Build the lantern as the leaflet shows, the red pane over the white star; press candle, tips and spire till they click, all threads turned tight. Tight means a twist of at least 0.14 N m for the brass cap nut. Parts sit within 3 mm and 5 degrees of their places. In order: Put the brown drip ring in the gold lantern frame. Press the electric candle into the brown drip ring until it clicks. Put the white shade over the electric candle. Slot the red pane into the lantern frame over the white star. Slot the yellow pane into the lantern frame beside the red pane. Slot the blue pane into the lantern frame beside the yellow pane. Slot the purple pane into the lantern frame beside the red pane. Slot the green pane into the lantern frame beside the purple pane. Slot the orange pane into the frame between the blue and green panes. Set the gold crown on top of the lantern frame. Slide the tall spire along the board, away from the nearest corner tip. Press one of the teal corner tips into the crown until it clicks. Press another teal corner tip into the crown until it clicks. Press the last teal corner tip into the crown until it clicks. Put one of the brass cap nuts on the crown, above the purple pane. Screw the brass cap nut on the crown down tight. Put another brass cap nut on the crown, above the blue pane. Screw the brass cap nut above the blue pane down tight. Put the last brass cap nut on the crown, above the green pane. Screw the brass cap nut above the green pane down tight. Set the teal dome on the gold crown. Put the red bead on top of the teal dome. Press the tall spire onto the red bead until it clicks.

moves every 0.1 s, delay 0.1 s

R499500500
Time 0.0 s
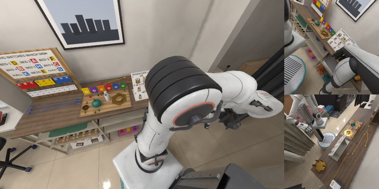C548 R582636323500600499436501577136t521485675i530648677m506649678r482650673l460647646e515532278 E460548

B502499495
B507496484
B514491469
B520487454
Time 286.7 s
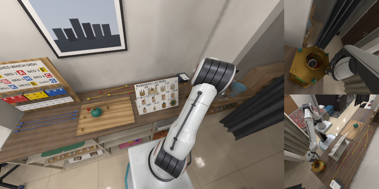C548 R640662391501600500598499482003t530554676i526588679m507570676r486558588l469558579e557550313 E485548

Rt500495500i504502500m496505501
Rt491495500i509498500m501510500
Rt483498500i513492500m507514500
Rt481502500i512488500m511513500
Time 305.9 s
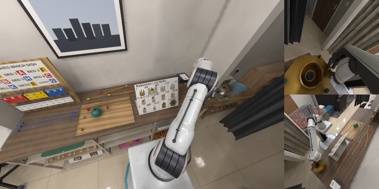C548 R640662392500600499561499421015t514549674i534584677m508588677r486561579l469560572e565569330 E485548

R499484498t504498502i499502501r500496504l500500504
R499490499t505497502m501500500r500498508l500498505
Rt505498502r500499506l502497508
Ri500501500r500500504
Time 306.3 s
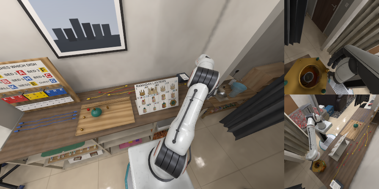C548 R640656392500600499561499421019t518547676i534587678m508587677r486557584l468559576e565568329 E485548

Rt502499500r500500503l501498504
R499498499t501498500i500502500m500502500r500500503l500500503
R489496498500498500500t501497500i500503500m500503500r500500503l500500502
R474493497500495500500r500500503
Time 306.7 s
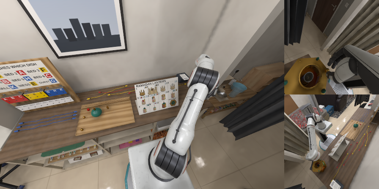C548 R640656392500600499561499421021t521545677i534588678m509588677r486557590l470556583e565568329 E485548

R457489495500491500500r500500503
R445486494500489500500
R438485494500488500500
R436485494500488500500
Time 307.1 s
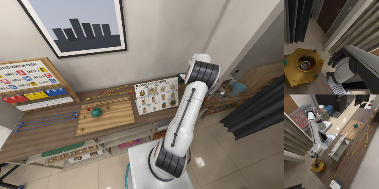C548 R624652391501600499570499429026t521543677i534590678m509590677r486557594l469556584e554556322 E485548

R437487494500488500500
R436487493499487501500
R436488493499487501500
R436489493499488501500
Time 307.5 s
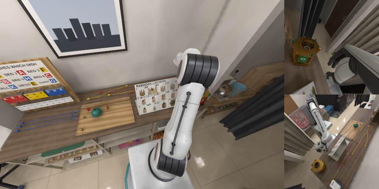C548 R596646389502600500583498444026t521543677i534590678m509590677r486557594l469556584e540544311 E485548

R435490492499488502500
R436491492499487502500
R437492492500487501500
R435493492500487501500
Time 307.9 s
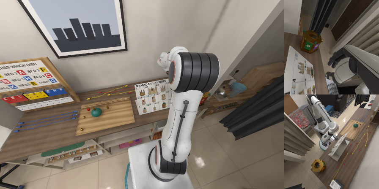C548 R568642386502600500592498461026t521543677i534590678m509590677r486557594l469556584e531538300 E485548

R436494492499487502500
R435495492499487502500
R437496491499488502500
R436496491499487502500
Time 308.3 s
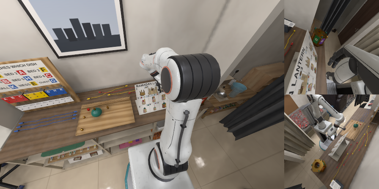C548 R540640383502600500598498480026t521543677i534590678m509590677r486557594l469556584e524535292 E485548

R435497490500487502500
R435499490500487502500
R436500490499487502500
R436500490499487502500
